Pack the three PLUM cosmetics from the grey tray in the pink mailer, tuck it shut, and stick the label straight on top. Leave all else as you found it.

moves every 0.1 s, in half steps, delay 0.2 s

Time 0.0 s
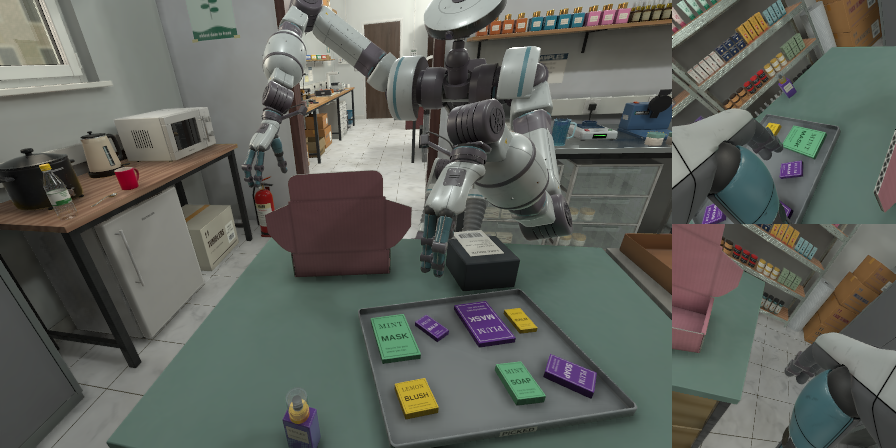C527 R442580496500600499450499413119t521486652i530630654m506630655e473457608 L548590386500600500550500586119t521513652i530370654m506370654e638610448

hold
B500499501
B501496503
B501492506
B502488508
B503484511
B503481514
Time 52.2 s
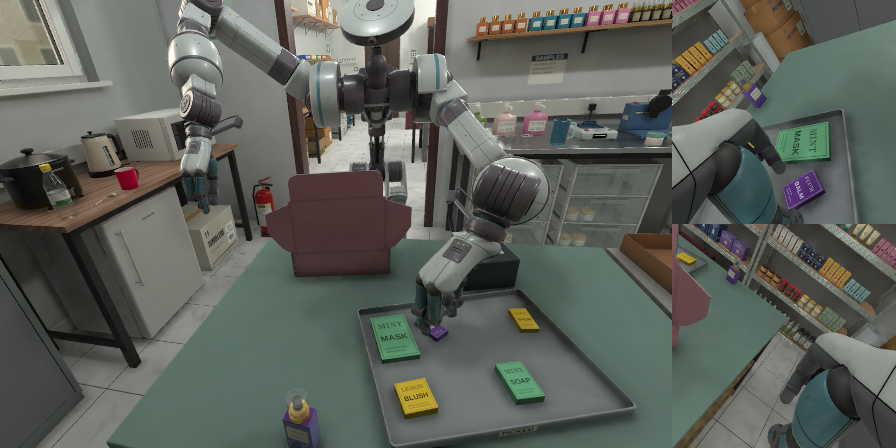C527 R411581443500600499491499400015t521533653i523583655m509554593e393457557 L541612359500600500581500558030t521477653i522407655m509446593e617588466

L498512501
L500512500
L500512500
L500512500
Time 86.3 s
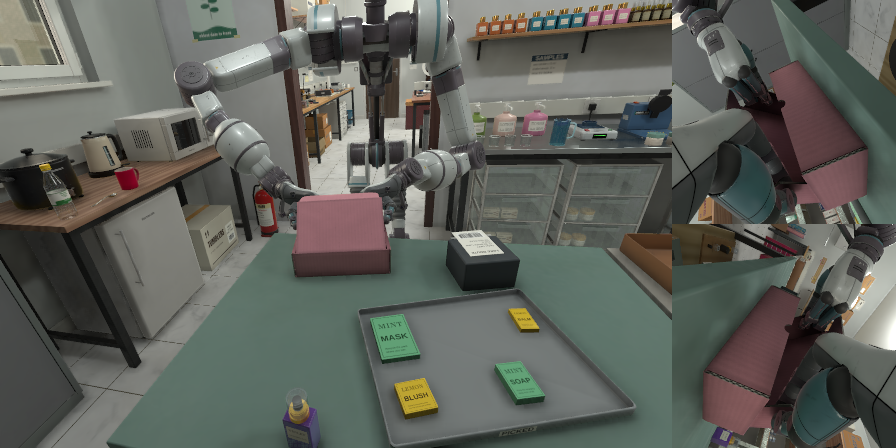C527 R471597437492514401599492491000t523547652i525565655m509556578e380513543 L523597436504514401600508505000t523454651i525436654m509444579e627599570

hold
Ri500501500
Rt501500500
Rt501498500i500502500
Rt500494500i499507500m500499503
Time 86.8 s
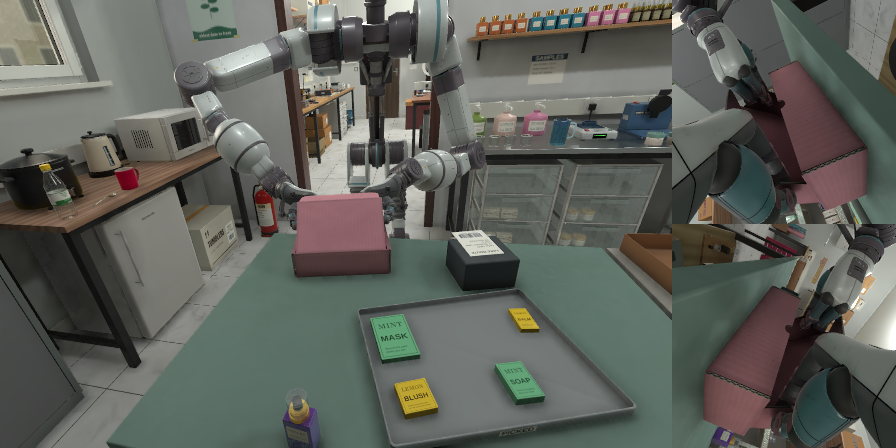C527 R471597437492514401599492491000t522545653i525567655m509556578e380513543 L523597436504514401600508505000t522454651i525436654m509444579e627599570

Rt500488500i498512500m500498508
Rt499487500i498513500m500498509
Rt499493500m500497506
Rt499499500m500499504
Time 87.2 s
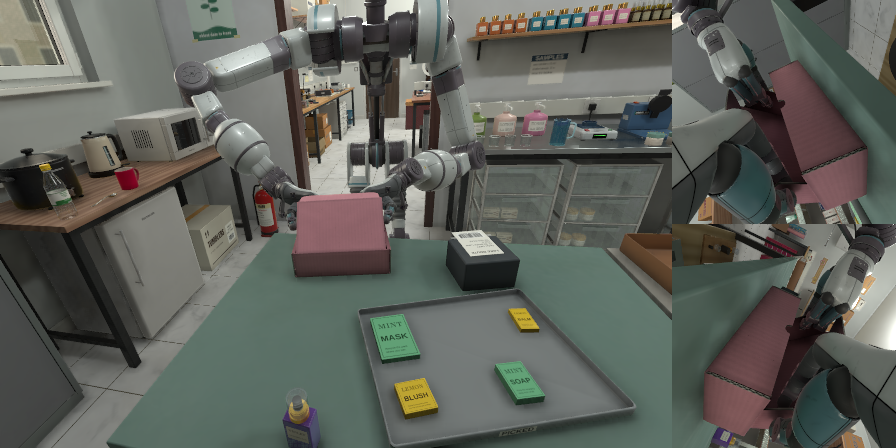C527 R471597437492514401599492491009t522536653i524576655m509554584e380513543 L523597436504514401600508505000t522454651i525436654m509444579e627599570

Rt500502501m500500503
Rm500500503
Rm500501502
Rt500501500m499501502
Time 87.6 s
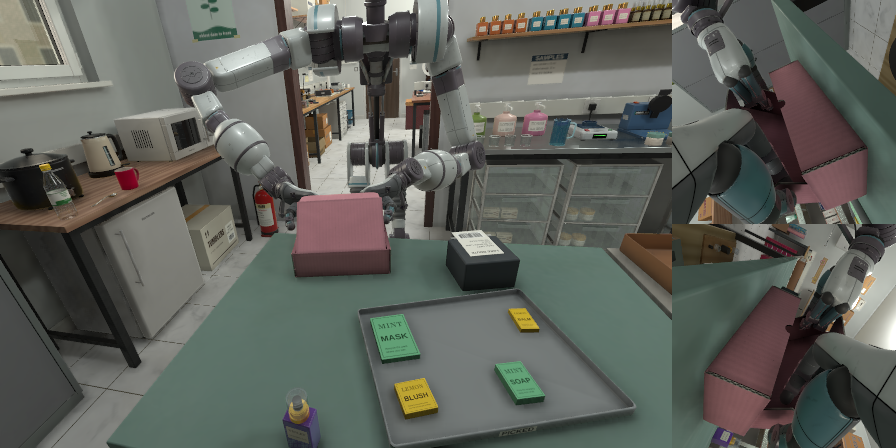C527 R471597437492514401599492491014t521533653i523582655m509553590e380513543 L523597436504514401600508505000t522454651i525436654m509444579e627599570

R500500503
R500498513m500501502
R502498524
R502494546t500496500i499504500
R502492564t500493500i499507500e481492537
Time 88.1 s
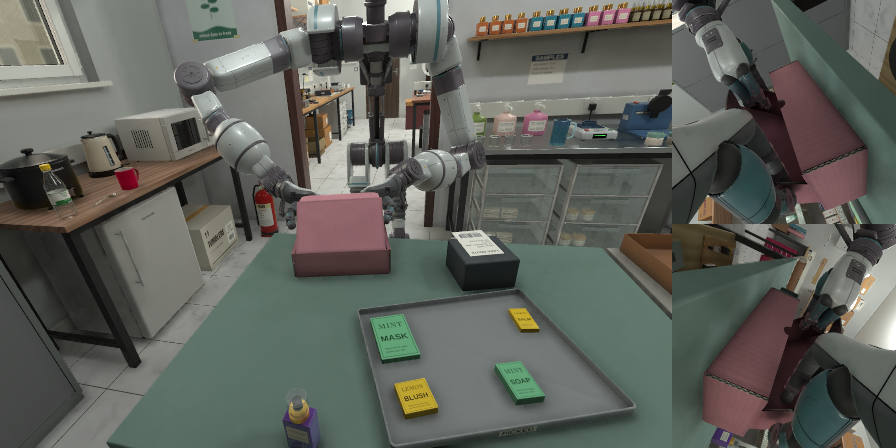C527 R471597439492514401599493491014t521534654i523582655m509554593e380513543 L523597436504514401600508505000t522454651i525436654m509444579e627599570

R500488571506506498500t500490500i499510500e480488541
R497484565512514492500t500489500i499511500e481488542
R500480555518520487500t500489500i499511500e484490537
R505478546521522485500t500489500i499510500
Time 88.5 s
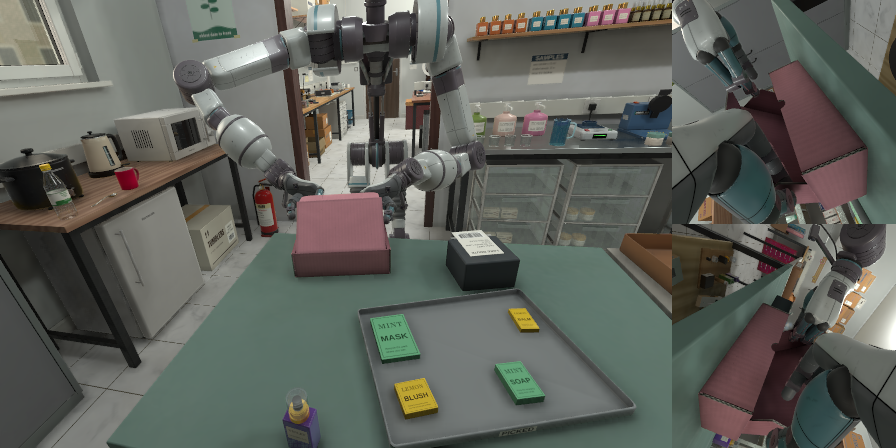C527 R471596450491516402599492489024t521527654i522589655m509554593e377511550 L523597436504514401600508505000t522454651i525436654m509444579e628599570

R511478538524524485500t500491500i500508500
R515474530524524485500
R515472524524526485500
R515472521524526485500
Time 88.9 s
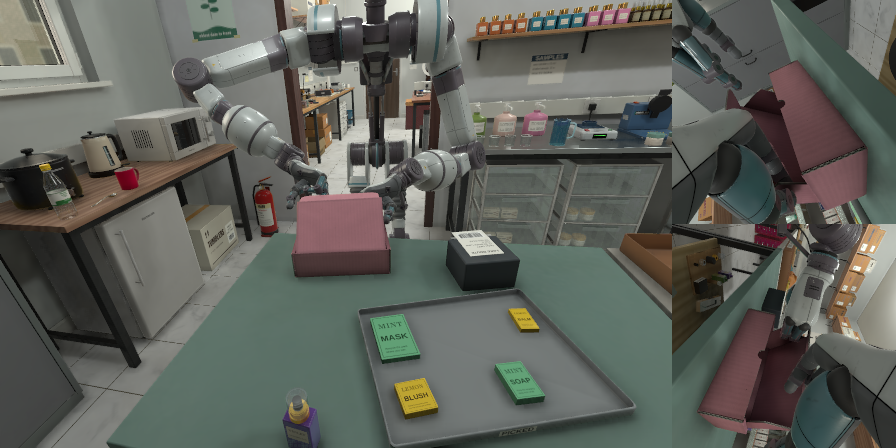C527 R472592461478532408595485473044t521514654i521603655m509554593e374510557 L523597436504514401600508505000t522454651i525436654m509444579e628599570

R517472517525526484500e505488478
R518470511525524484500e510486471
R521468503524524485500e511486464
R521468498524526485500e513488457
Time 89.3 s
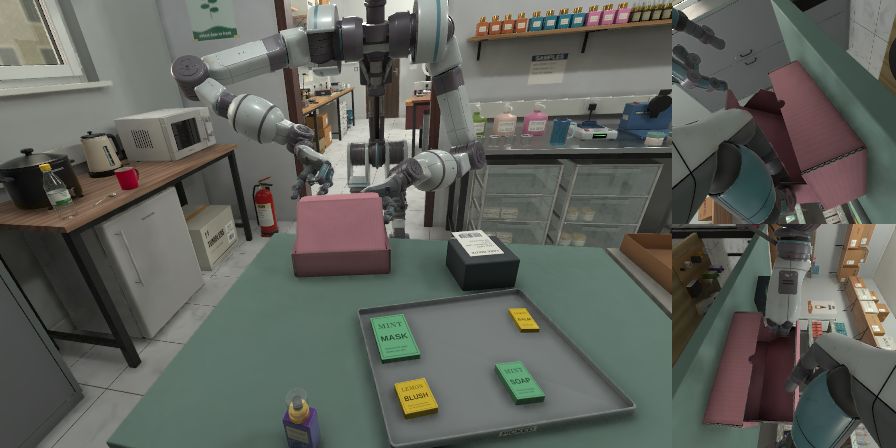C527 R475586466466553422585481450048t521511654i521605655m509554593e374508555 L523597436504514401600508505000t522454651i525436654m509444579e627599570

R519468492524526485500e517486452
R520470486524526485500e520484449
R519472482524526485500e521482448
R517474477524526485500e524480448
